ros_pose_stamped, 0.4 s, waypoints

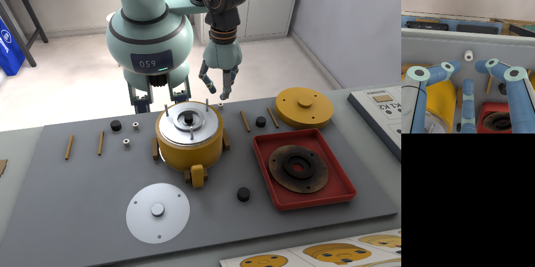R 345 186 81, 0 0 -100, 44 90 0, 25, tips 0 -21 147, 17 10 146, -18 11 147. Base. Camera 881 52 518, -66 9 -74, 16 99 -2
pose: {position: {x: 0.3452, y: 0.1860, z: 0.0815}, orientation: {x: 0.228, y: 0.974, z: 0.000, w: 0.002}}
gripper: {position: 0.0247}
thumb: {thumb_x: 0.0000, thumb_y: -0.0206, thumb_z: 0.1465}
index: {index_x: 0.0173, index_y: 0.0097, index_z: 0.1462}
middle: {middle_x: -0.0176, middle_y: 0.0106, middle_z: 0.1465}
base: {forward: 0.0000, left: 0.0000, turn_left: 0.000}

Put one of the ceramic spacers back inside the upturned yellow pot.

pose: {position: {x: 0.3435, y: 0.1868, z: 0.0302}, orientation: {x: 0.263, y: 0.965, z: 0.000, w: 0.004}}
gripper: {position: 0.0249}
thumb: {thumb_x: 0.0000, thumb_y: -0.0200, thumb_z: 0.1465}
index: {index_x: 0.0168, index_y: 0.0101, index_z: 0.1462}
middle: {middle_x: -0.0177, middle_y: 0.0099, middle_z: 0.1464}
base: {forward: -0.0002, left: 0.0001, turn_left: 0.000}
